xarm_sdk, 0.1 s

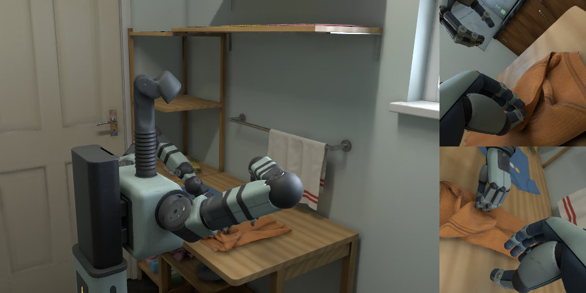R 378 -122 127, 0 -1 -100, 52 86 -1, 30, tips 12 18 105, 18 61 105, 3 61 105, -11 61 102. L 366 22 34, 10 -28 -95, -35 89 -30, 0, tips 12 -38 102, 17 -48 105, 4 -48 105, -11 -47 102. Base. Camera -487 -1143 726, 56 79 -25, 82 -58 1
right.set_servo_cartesian([377.8, -122.1, 127.0, -179.4, 0.3, 149.0])
right.set_gripper_position(313)
right.move_thumb(12.2, 18.3, 104.6)
right.move_index(17.6, 60.5, 105.2)
right.move_middle(3.4, 60.6, 105.3)
right.move_ring(-10.6, 61.1, 102.1)
left.set_servo_cartesian([366.2, 22.3, 34.4, -162.4, -0.4, -158.8])
left.set_gripper_position(0)
left.move_thumb(11.9, -37.6, 102.3)
left.move_index(17.5, -48.5, 105.0)
left.move_middle(3.6, -48.3, 104.8)
left.move_ring(-10.6, -46.9, 102.3)
base.move(0.0, 0.0, 0.0)

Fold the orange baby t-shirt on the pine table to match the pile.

right.set_servo_cartesian([377.7, -122.0, 127.0, -179.4, 0.3, 149.0])
right.move_thumb(12.4, 18.8, 104.6)
right.move_index(17.6, 59.9, 105.2)
right.move_middle(3.4, 60.1, 105.3)
right.move_ring(-10.6, 60.5, 102.0)
left.set_servo_cartesian([365.4, 24.0, 34.8, -163.6, -0.3, -158.8])
left.set_gripper_position(141)
left.move_thumb(12.9, -23.6, 104.3)
left.move_index(17.5, -53.5, 105.0)
left.move_middle(3.6, -54.2, 104.8)
left.move_ring(-10.6, -53.9, 102.3)
base.move(-0.2, 0.2, 0.0)
